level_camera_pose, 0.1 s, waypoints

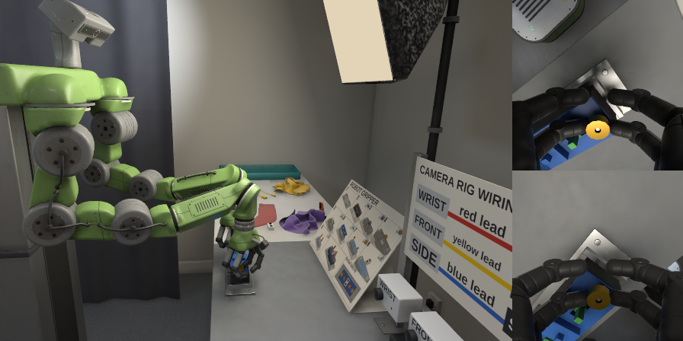R -28 550 904, 0 100 0, -68 0 -74, 17, tips 19 -17 129, 18 16 129, -18 18 130, -18 -17 129. L -72 550 1072, 0 100 0, 52 0 85, 17, tips 18 16 130, 18 -16 129, -18 -18 130, -18 20 130. Base. Camera 604, 0 25 97, 100 -2 0
R493638476500600500432500426017t500500500i500500500m500500500r500500500 L482638518500600500552500585017t500500500i500500500m500500500r500500500 B500500500

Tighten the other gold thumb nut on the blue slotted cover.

R493637476500600500431500428000t500510495i500486492m500483491r500517491 L482638518500600500553500585000t500492495i500513492m500516491r500483491
